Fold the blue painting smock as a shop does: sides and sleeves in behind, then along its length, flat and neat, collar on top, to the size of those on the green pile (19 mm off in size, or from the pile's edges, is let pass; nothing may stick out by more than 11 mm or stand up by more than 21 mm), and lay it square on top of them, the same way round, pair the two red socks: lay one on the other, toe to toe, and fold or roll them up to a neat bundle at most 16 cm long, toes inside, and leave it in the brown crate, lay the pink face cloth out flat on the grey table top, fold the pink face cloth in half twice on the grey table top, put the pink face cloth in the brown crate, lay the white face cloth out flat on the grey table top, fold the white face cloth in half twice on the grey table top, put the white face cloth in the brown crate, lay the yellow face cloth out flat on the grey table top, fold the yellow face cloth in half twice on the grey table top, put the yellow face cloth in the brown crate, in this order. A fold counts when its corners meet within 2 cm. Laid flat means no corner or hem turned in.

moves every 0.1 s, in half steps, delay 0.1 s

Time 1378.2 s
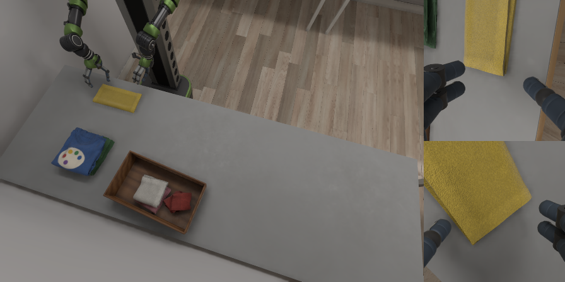C570 R335745428492588452434460436089t500446646i512553647m488552647e326669528 L394744432455567440519572566059t500539646i512462647m488462646e460658518

R519498485514524490500 L496494524
R519498485514526490500 L496496524502500498500
R519498485514526490500 L496496524
R518498487514526488500 L496496524
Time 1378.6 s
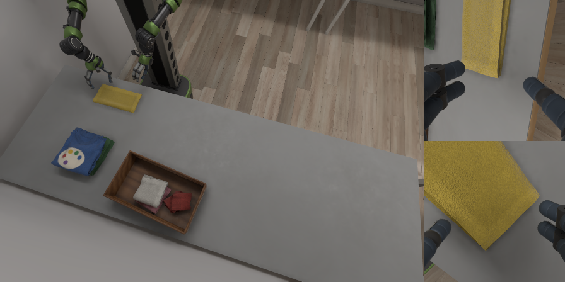C570 R338744426491592461422469445089t500446646i512553647m488552647e326670522 L394743436456567441520572567059t500539646i512462647m488462646e466656516

R517498487514526488500 L496496524
R517498487512526490500 L496496524502500500500
R518498487512526490500 L496494522
R518502487512524492500 L497496516
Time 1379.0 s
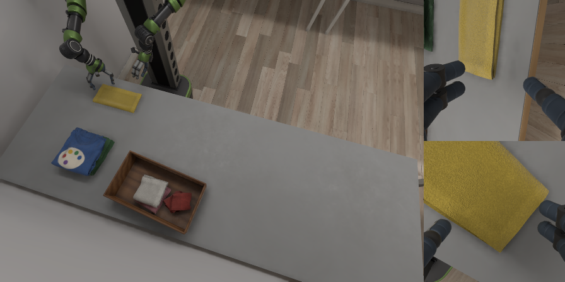C570 R342744424492595471412479456089t500446646i512553647m488552647e326671517 L393743440456568441520571567059t500539646i512462647m488462646e472655513

R519508485510526492500
R517512485509526493500
R517514487509526493500
R517514487507526493500
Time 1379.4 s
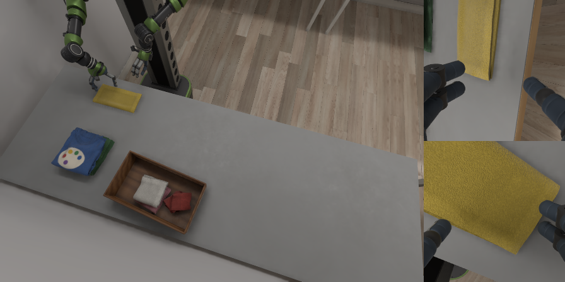C570 R345746421492597479406486470089t500446646i512553647m488552647e326671512 L393742441456568441520571568059t500539646i512462647m488462646e474655511

R518514487507526493500
R519512485507526493500
R517512487507526493500
R517514487507526493500
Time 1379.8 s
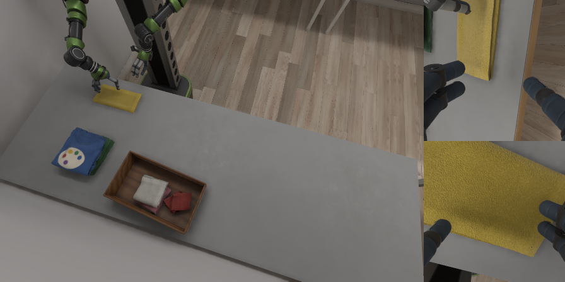C570 R349748418493599486401492487089t500446646i512553647m488552647e327671507 L393742441456568442520571568059t500539646i512462647m488462646e474655511

R517514487509526493500
R517514487509526493500
R518514487507526493500
R518512487507526493500
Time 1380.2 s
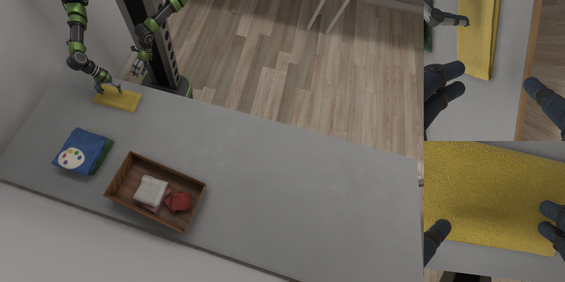C570 R352751416496600493400496503089t500446646i512553647m488552647e327671502 L393742441456568442520571568059t500539646i512462647m488462646e474655511

R518512487507526493500
R517512487507526493500
R517512487507524493500
R512510492505516497500
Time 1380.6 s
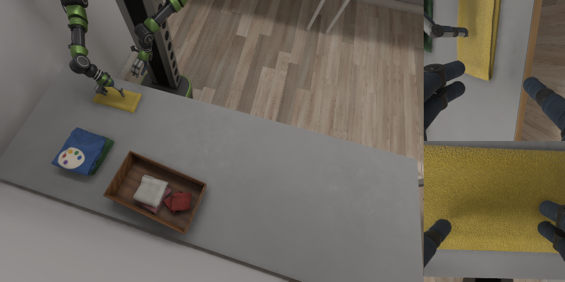C570 R355753414498600497402499517089t500446646i512553647m488552647e328671500 L393742441456568442520571568059t500539646i512462647m488462646e474655511

R505504497502508498500
hold
hold
hold
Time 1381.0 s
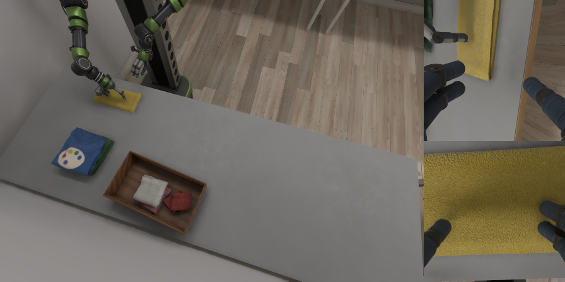C570 R356755412500600500403500525089t500446646i512553647m488552647e328670498 L393742441456568442520571568059t500539646i512462647m488462646e474655511

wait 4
R499504504
R499508504
R500510502
R498510500
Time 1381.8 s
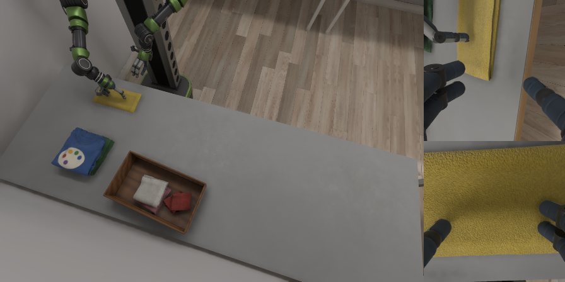C570 R356756413500600500403500525089t500446646i512553647m488552647e328670497 L393742441456568442520571568059t500539646i512462647m488462646e474655511

R498510500
R500510502
R500510502
R500510502
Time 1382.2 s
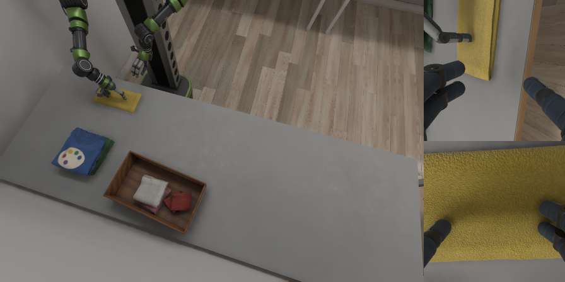C570 R356757413500600500403500525089t500446646i512553647m488552647e328670497 L393742441456568442520571568059t500539646i512462647m488462646e474655511

R500510502
R500510502
hold
hold
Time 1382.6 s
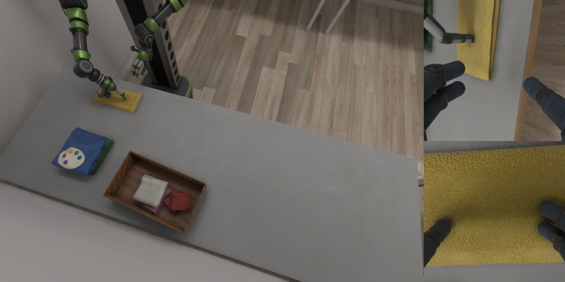C570 R356759413500600500403500525090t500446646i512553647m488553647e328670496 L393742441456568442520571568059t500539646i512462647m488462646e474655511

hold
R500504502500494500500
R498504500500488500500m500501500
R498504500500484500500
R498504500500482498500
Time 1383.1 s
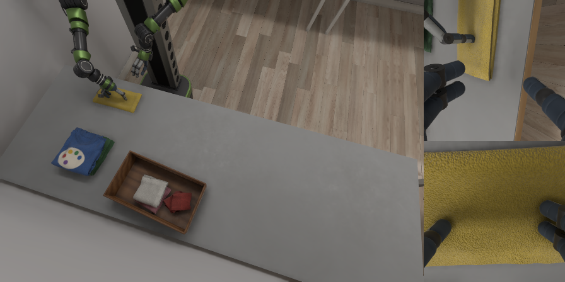C570 R356759412499600500402500522090t500446646i512553647m488553647e328670495 L393742441456568442520571568059t500539646i512462647m488462646e474655511

R498504498500482498500
R498504498500482498500
R498504500500482500500
R498504500500482500500i500499500
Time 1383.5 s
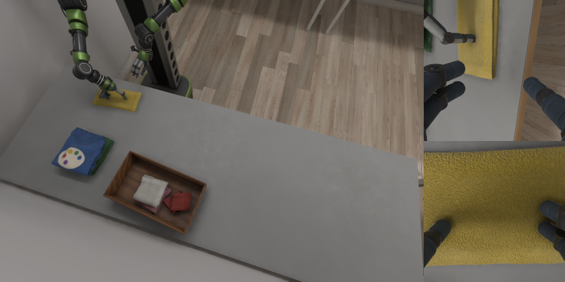C570 R356759412500600500401500512090t500446646i512553647m488553646e329670493 L393742441456568442520571568059t500539646i512462647m488462646e474655511

R498504500500480500500
R498504498500480500500
R498504500500482500500
R498504500500482500500
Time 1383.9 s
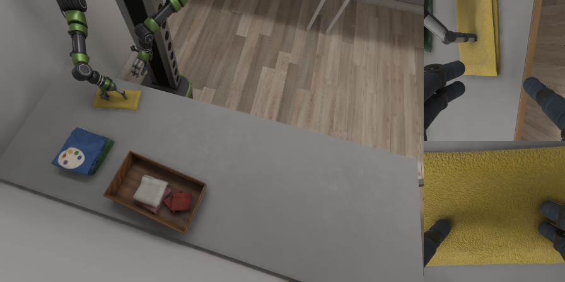C570 R356759411500600499400500499090t500446646i512553646m488553646e329669490 L393742441456568442520571568059t500539646i512462647m488462646e474655511

R498504500500482498500
R498504498500482498500
R498504500502482500500
R498504500502480500500t500499499
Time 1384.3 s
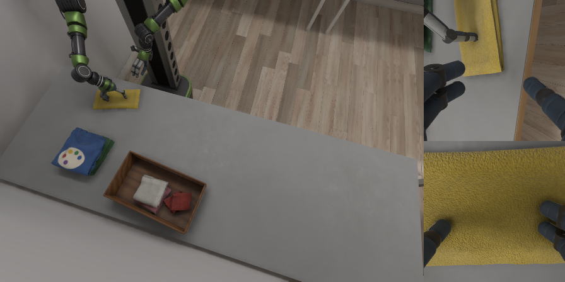C570 R356759411500600499400500490090t500446646i512553646m488553646e329669488 L393742441456568442520571568059t500539646i512462647m488462646e474655511

R498504500500480500500
R498504498500480500500
R498504500500482500500
R500504502500480498500
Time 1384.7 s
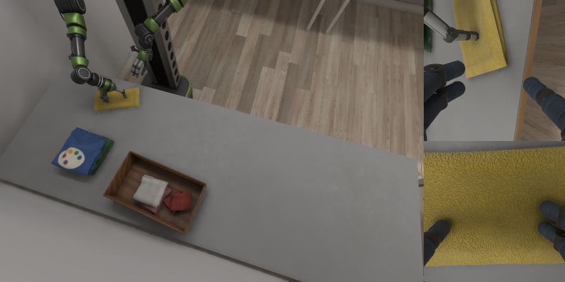C570 R356759410500600500402499479090t500445645i512553646m488553646e329668485 L393742441456568442520571568059t500539646i512462647m488462646e474655511

R499504504500480498500t500500501m500501501
R501502504500480498500
R502502502500480500500
R502504502500480500500
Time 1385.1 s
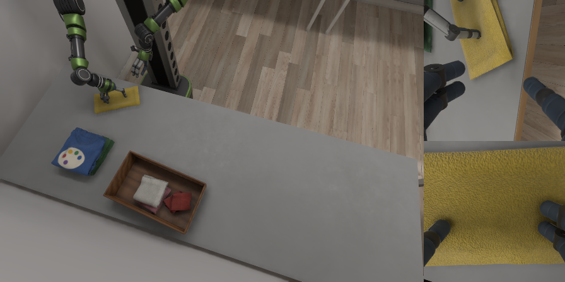C570 R356759410500600500406500467090t500446645i512553646m488553647e330667482 L393742441456568442520571568059t500539646i512462647m488462646e474655511

R500504502502480500500m500501500
R499504504502480498500
R499504504500480498500i500498500
R502504502500480498500
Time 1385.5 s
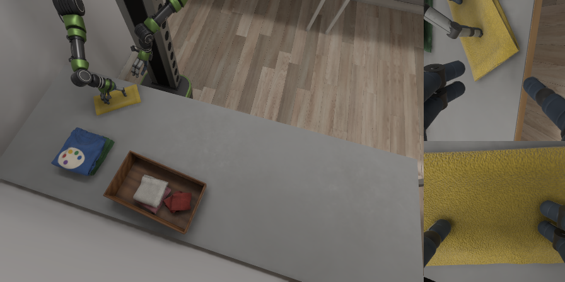C570 R356759410500600500410500457090t500446646i512553646m488553647e330667480 L393742441456568442520571568059t500539646i512462647m488462646e474655511

R501504504500480500500m500502499
R501504504500480500500
R499504504500480500500i500499501
R499504504500480500500
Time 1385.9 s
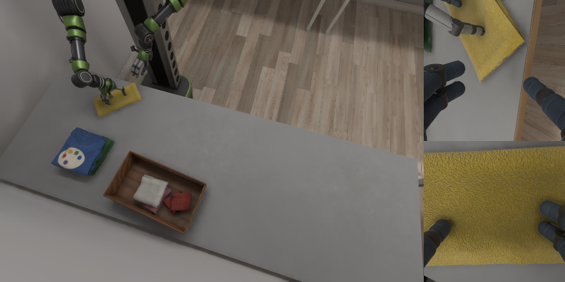C570 R356759410500600499415499447090t500446646i512553646m488553647e331666479 L393742441456568442520571568059t500539646i512462647m488462646e474655511

R500504502502480500500m500501500
R499504504502480500500
R501504504500480498500
R501504504500480500500
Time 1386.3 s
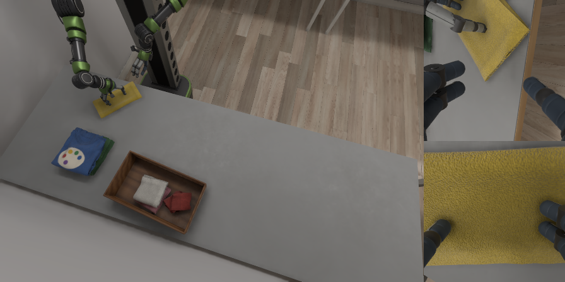C570 R356759410500600500422500438090t500446646i512553647m488553646e331665476 L393742441456568442520571568059t500539646i512462647m488462646e474655511

R501504506500480500500i500498500
R501504506502480500500
R503504509502482500500
R502504511502482500500
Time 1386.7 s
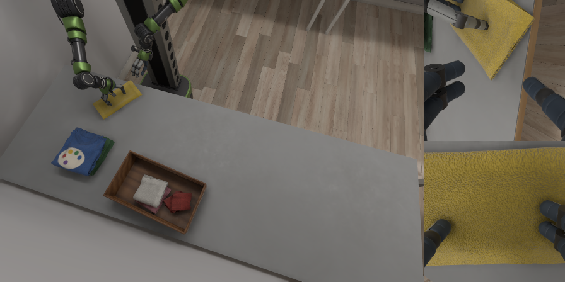C570 R356759411500600499429499429090t500446646i512553647m488553646e332665475 L393742441456568442520571568059t500539646i512462647m488462646e474655511

R502504511500482500500
R502504511500480498500
R502504511500480500500
R502504511502482500500m500500501
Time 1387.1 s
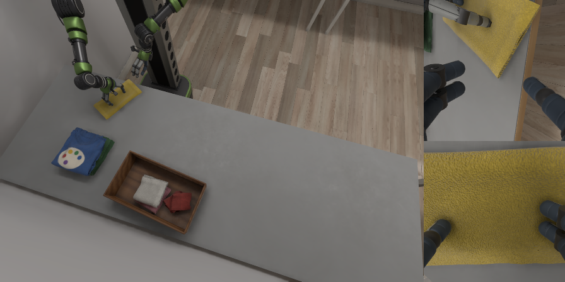C570 R357759412500600499437499422090t500446646i512553647m488553646e333664474 L393742441456568442520571568059t500539646i512462647m488462646e474655511

R502504511502482500500
R502504513502482500500
R502504513500480500500
R502504513500482500500
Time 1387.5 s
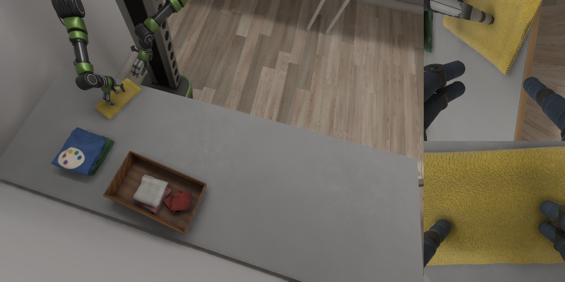C570 R357759413500600500447500415090t500446646i512553647m488553647e334664474 L393742441456568442520571568059t500539646i512462647m488462646e474655511

R502504513500482498500
R502504511502482498500
R502504511502480500500
R502504511502482500500
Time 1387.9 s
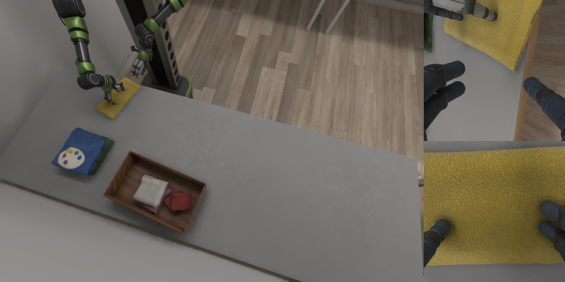C570 R358759414500600499456500410090t500446646i512553647m488553647e334664474 L393742441456568442520571568059t500539646i512462647m488462646e474655511

R502504511500488500500i500497501
Rm500500499
hold
R499504504502498500500m500499499
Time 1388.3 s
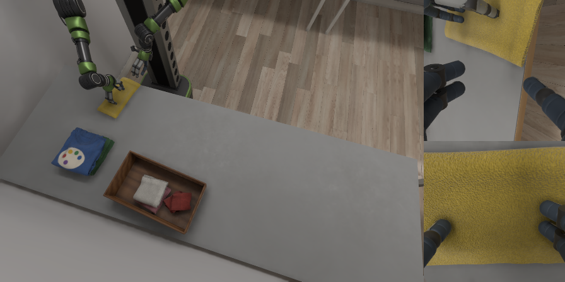C570 R358759415500600499463499407090t500446646i512553647m488553647e335664474 L393742441456568442520571568059t500539646i512462647m488462646e474655511

Ri500498500
hold
hold
R499504506500494500500m500500501
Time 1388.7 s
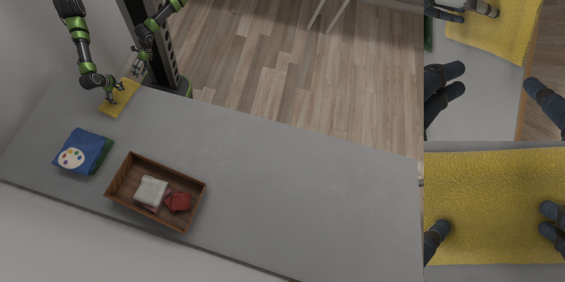C570 R358759415500600500463500407090t500446646i512553647m488553646e335664474 L393742441456568442520571568059t500539646i512462647m488462646e474655511

R499504508500490500500
R498504510500486500500
R498504510502484500500i500498500
R496504511502484500500
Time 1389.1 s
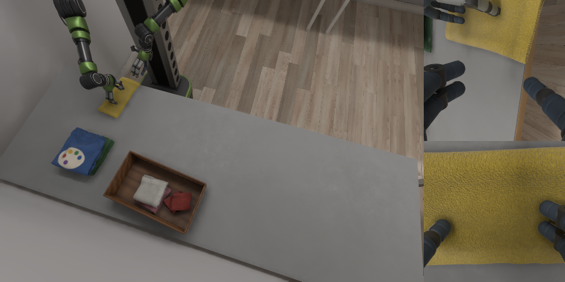C570 R358759416500600499469499405090t500446646i512553647m488553647e335664474 L393742441456568442520571568059t500539646i512462647m488462646e474655511

R498504512502484500500
R500504514500488500500t500499499
R501504516
R501504518500496498500
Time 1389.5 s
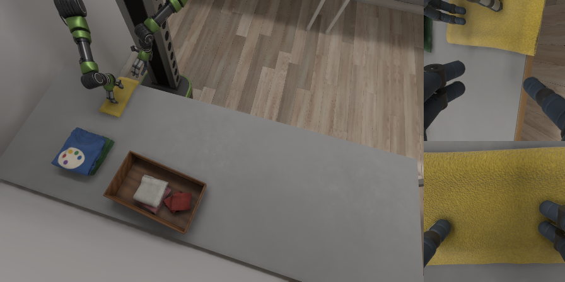C570 R358759417500600499477499403090t500446645i512553646m488553647e335665475 L393742441456568442520571568059t500539646i512462647m488462646e474655511

R501504518t500499500
R503504519502498500500i500498500
R503504519502498500500
Rm500499500
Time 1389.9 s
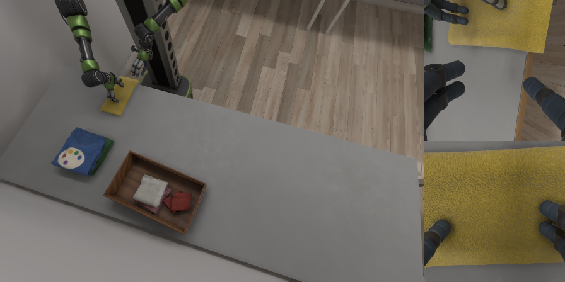C570 R359759419500600499478499403090t500446645i512553646m488553647e335665477 L393742441456568442520571568059t500539646i512462647m488462646e474655511

Rt500499501
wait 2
Ri500498501
R499502506
R499496506500500500500
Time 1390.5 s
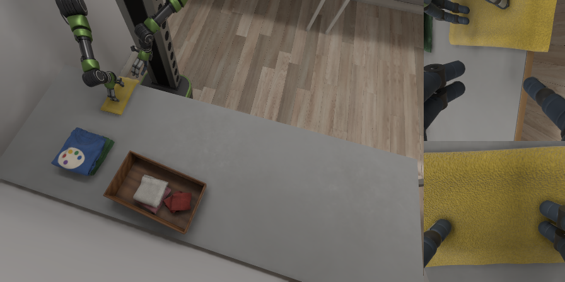C570 R359759420500600500478500402090t500446646i512553646m488553647e335666478 L393742441456568442520571568059t500539646i512462647m488462646e474655511

R499490506498500502500
R499484504496500501500
R499480504494500501500i500499500
R499478504494500501500i500501500
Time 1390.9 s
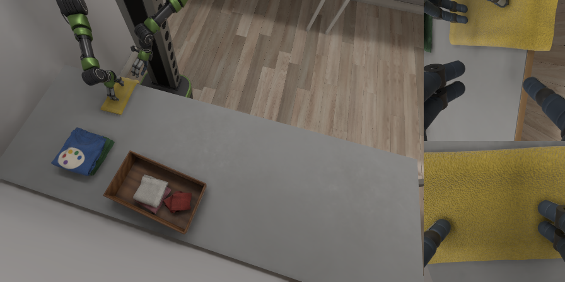C570 R359757420499600498478498402090t500445646i512551647m488553647e334666480 L393742441456568442520571568059t500539646i512462647m488462646e474655511

R500480502
R500486502496500501500
Rt500501500
hold
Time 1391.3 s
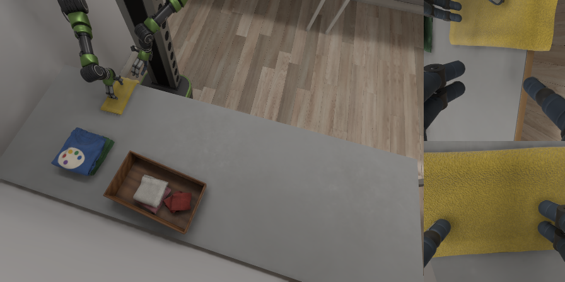C570 R359754421499600495478495403090t500445646i512552647m488553647e334668484 L393742441456568442520571568059t500539646i512462647m488462646e474655511

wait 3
L498500502
L497500504
hold
hold
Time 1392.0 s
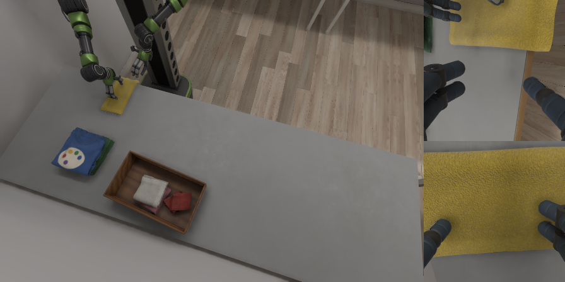C570 R359754421499600495478494403089t500446646i512552647m488553647e334668484 L392742441456568441520571568059t500539646i512462647m488462646e474655511

hold
R497490516489500504500t500507500i500493500m500492500 L498498502
R495480532479502506500t500511500i500490500m500488500
R492474545472502507500t500511500i500490500m500488500
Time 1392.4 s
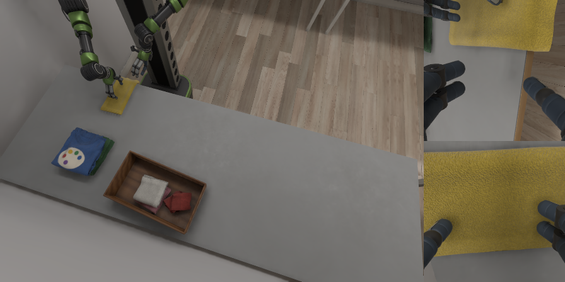C570 R359753422497600491478491403083t500449646i512550647m488549647e333668486 L392742441456568442520571568059t500539646i512462647m488462646e475655510

R491472549470504507500t500505500i500496500m500500499
R491472549470504509500t500503500i500497500m500497500
R490474545470504507500t500503499i500497499m500497500 L500500502500502500500
R493484541472498499500t500504499i500495499m500495500 L494504501502504502500
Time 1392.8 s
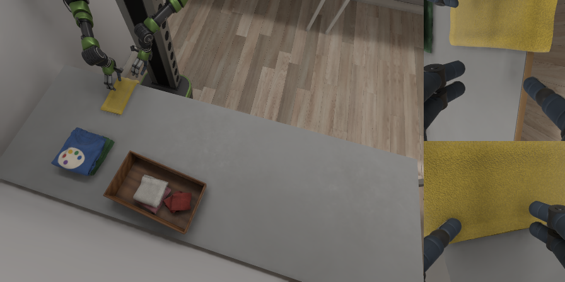C570 R357748430491595471477470407067t500458646i512542647m488542647e327671509 L392742442456568442520571568059t500539646i512462647m488462646e474655511

R496496536475494490500t500502500i500498500m500498500 L487508502505506505500
R496504534478490484500t500507500i500495500m500495500 L483510503507508507500
R497506532481490482500t500502500i500499500m500498500 L483512505507508507500
R498506534481488480500t500506500i500495500m500495500 L483512505507510509500
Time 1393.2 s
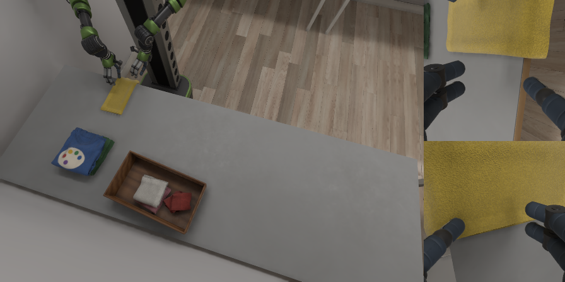C570 R356747436499591459478460411059t500462646i512538647m488538647e322670519 L390743442451568445520570569059t500539646i512462647m488462646e472655512

R498504534481488480500t500498500i500501500m500501500 L481512503507510509500
R498506534479488482500i500501500m500501500 L481510503507510509500
R498506532479490482500 L481510503507508507500
R498506532479490482500i500501500 L483512503507508507500
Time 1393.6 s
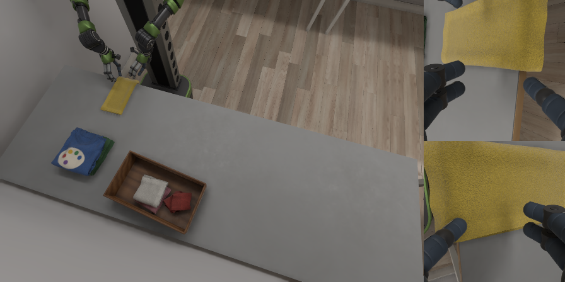C570 R356748441512585449479452415058t500462645i512538647m488537647e319668531 L387746443445567451521568570059t500539646i512462647m488462646e467657514

R498506532481490480500 L483512503507510507500
R497508532481488482500 L483512503507510509500
R498508532481488482500 L481510503507510509500
R498506532479488482500 L481510503507510509500
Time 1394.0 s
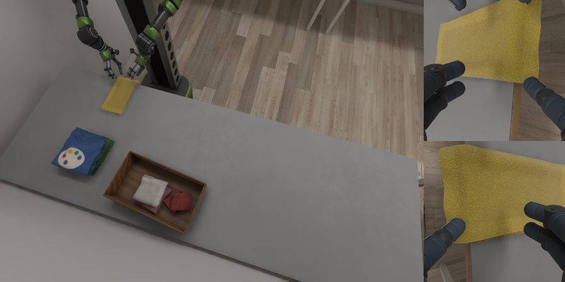C570 R356749447525576441479444420059t500461645i512538647m488538646e317665541 L383748443439566457521566572059t500539646i512462647m488462646e463659514

R498508532481490482500 L483512503507508507500
R500516524486494487500 L487520506505506505500
R501524516491496494500 L492526509
R502528513 L496530511
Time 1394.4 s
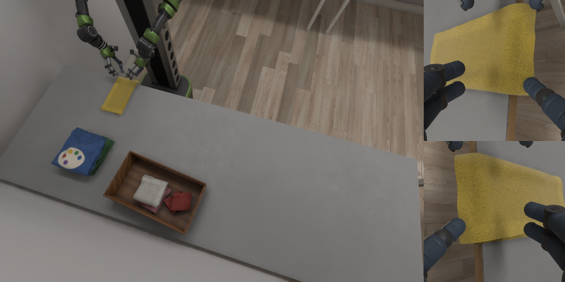C570 R356751452536567435478438425059t500461645i512538647m488538646e319662549 L380750444434565462522564573059t500539646i512462647m488462646e459660512

R502530511496500501500 L498532512
R502530511 L498534514
R505530509496500501500 L498532512
R503524507489500502500 L499526508491500503500
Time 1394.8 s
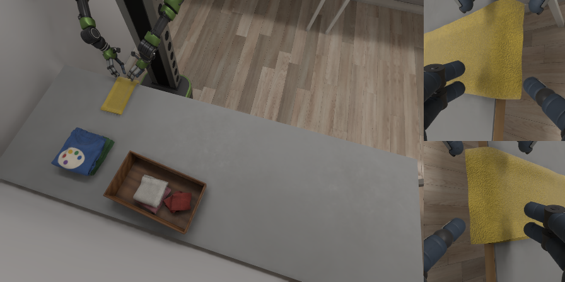C570 R357756453536565433478436426059t500461645i512538647m488538646e319662549 L380756447434565463522564573059t500539646i512462647m488462646e459661510

R502518502483500505500 L499518504483500505500
R500514502476500508500 L500514502476500508500
R500512500474500508500 L500512500476500508500
R500512500474500508500 L500512500476500508500
